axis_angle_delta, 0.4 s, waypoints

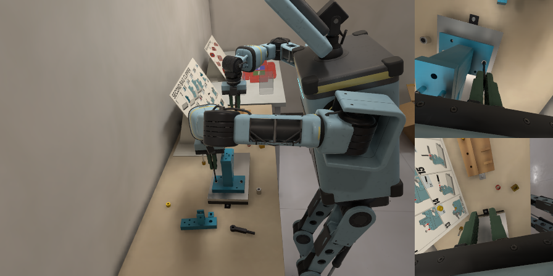R 368 -338 222, 0 0 -100, -100 0 0, 21. L 438 10 132, -4 -1 -100, 100 1 -4, 5. Base. Camera 243 966 851, 18 -84 -52, -98 -14 -11

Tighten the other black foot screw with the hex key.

right position: -0.1 0.0 -0.1; rotation: -0.02 0.99 0.10 0.1; gripper: 2.0
left position: 0.0 0.0 -0.2; rotation: -0.04 0.01 -1.00 48.9; gripper: 0.0
base: 0.0 0.0 0.0
